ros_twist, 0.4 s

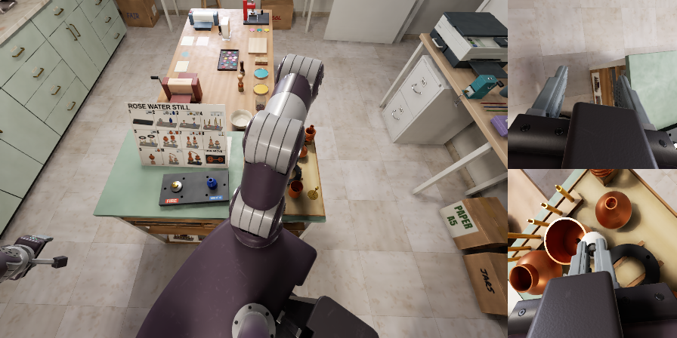R 159 -601 139, 12 -53 -84, -99 0 -14, 11. L 568 223 214, 54 4 -84, 28 -95 14, 64. Base. Head -55 60. Camera -20 -57 880, 28 -41 -87, -82 -57 0

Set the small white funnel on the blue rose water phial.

right_twist: {linear: {x: 0.146, y: 0.141, z: 0.045}, angular: {x: 0.05, y: -0.56, z: 0.30}}
right_gripper: {position: 0.000}
left_twist: {linear: {x: 0.012, y: -0.017, z: 0.016}, angular: {x: -0.35, y: -0.46, z: 0.23}}
left_gripper: {position: 0.064}
cmd_vel: {linear: {x: 0.000, y: 0.000}, angular: {z: 0.000}}
head: {pan: 0.00, tilt: 0.00}
